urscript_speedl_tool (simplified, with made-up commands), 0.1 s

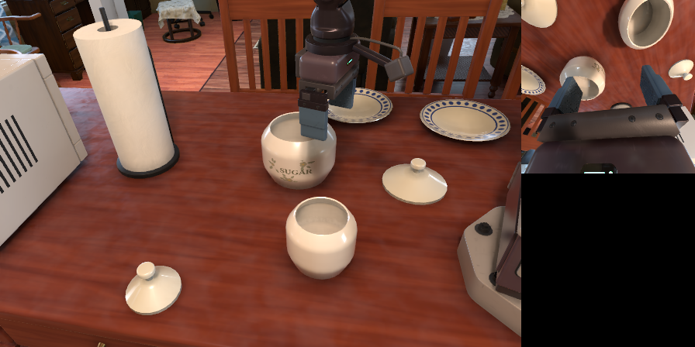R 83 288 509, 0 100 0, -52 0 -85, 94. Camera 514, -4 61 79, 100 7 0

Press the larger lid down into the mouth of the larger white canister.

speedl(in_tool([0.000, 0.000, 0.000, 0.00, 0.00, 0.00]), a=5)
rq_move(23)
